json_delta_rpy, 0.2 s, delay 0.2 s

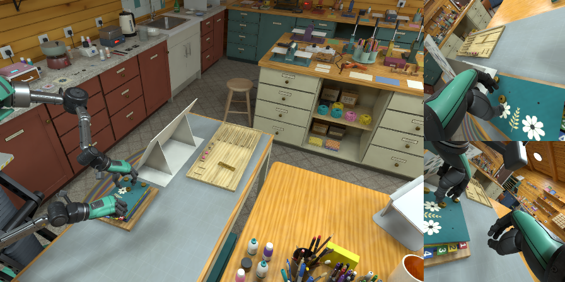R 551 11 132, 32 27 -91, 66 62 42, 3, tips 15 38 124, 23 56 126, 6 56 126, -10 40 66, -21 39 60. L 500 178 105, 1 1 -100, -79 -61 -1, 36, tips 15 -21 125, 23 -72 126, 6 -72 125, -10 -40 66, -22 -39 59. Base. Camera 988 -568 977, -12 78 -61, 99 17 1

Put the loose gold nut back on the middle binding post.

{"left": {"position": {"x": -0.3, "y": -0.2, "z": -9.6}, "grip": 0.32, "thumb": {"thumb_x": 0.0, "thumb_y": -0.5, "thumb_z": 0.0}, "index": {"index_x": 0.0, "index_y": -0.1, "index_z": 0.0}, "middle": {"middle_x": 0.0, "middle_y": 2.0, "middle_z": 0.0}, "ring": {"ring_x": 0.0, "ring_y": 0.0, "ring_z": 0.8}, "little": {"little_x": 0.7, "little_y": 0.0, "little_z": 0.0}}}
